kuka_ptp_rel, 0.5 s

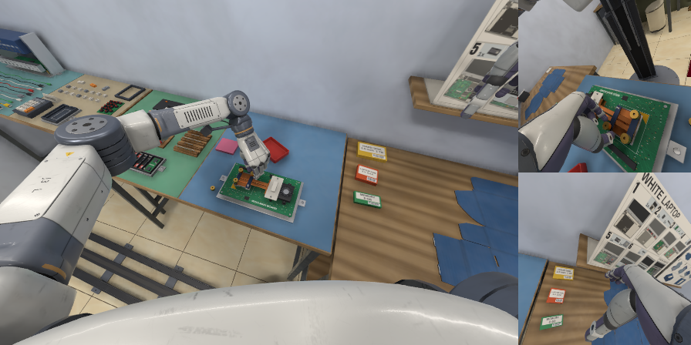R joints 130 83 -94 121 -107 114 -102, 411 -450 367, 0 0 -100, 62 -79 0, 96, tips 15 -12 123, 21 106 124, 4 106 125, -13 107 122, -28 104 102. L joints 80 12 -95 67 121 -84 -100, 497 -17 60, 1 -1 -100, 87 49 0, 11, tips 15 -29 124, 15 -65 125, 6 -43 74, -10 -41 66, -22 -39 59. Torso joints 693. Base. Head -5 54. Camera 123 -7 575, 59 -5 -81, -9 -100 0

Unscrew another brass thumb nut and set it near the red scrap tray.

R: PTP_REL {A1 0.05, A2 -0.18, A3 0.04, A4 -0.10, A5 0.07, A6 0.11, A7 0.03}
L: PTP_REL {A1 2.96, A2 -14.66, A3 -6.94, A4 -7.24, A5 -15.95, A6 -22.40, A7 -52.03}
L: GRIP(10.3)
SET_torso({t1 -0.8})
